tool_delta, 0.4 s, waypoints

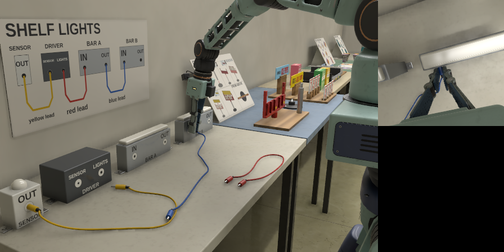R 18 364 1288, -15 99 8, 51 1 86, 11. Base. Camera 1200, 0 27 96, 100 0 0

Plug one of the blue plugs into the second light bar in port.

R515501501499504501489
